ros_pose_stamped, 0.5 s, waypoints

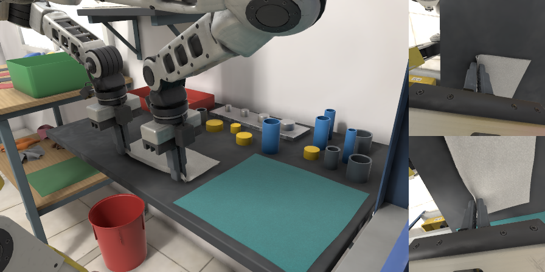R 250 -290 14, 5 -2 -100, 95 -32 5, 5. L 301 -107 14, 5 -1 -100, 95 -32 5, 4. Base. Camera -208 -585 335, 81 41 -41, 43 -90 -4
right_pose: {position: {x: 0.2499, y: -0.2901, z: 0.0139}, orientation: {x: 0.812, y: 0.583, z: 0.014, w: 0.021}}
right_gripper: {position: 0.0046}
left_pose: {position: {x: 0.3010, y: -0.1071, z: 0.0140}, orientation: {x: 0.813, y: 0.582, z: 0.017, w: 0.020}}
left_gripper: {position: 0.0043}
base: {forward: 0.0000, left: 0.0000, turn_left: 0.000}

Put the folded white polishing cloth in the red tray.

right_pose: {position: {x: 0.2553, y: -0.2919, z: 0.0159}, orientation: {x: 0.812, y: 0.584, z: 0.015, w: 0.021}}
right_gripper: {position: 0.0052}
left_pose: {position: {x: 0.3064, y: -0.1090, z: 0.0160}, orientation: {x: 0.813, y: 0.582, z: 0.017, w: 0.020}}
left_gripper: {position: 0.0059}
base: {forward: 0.0002, left: -0.0003, turn_left: 0.000}
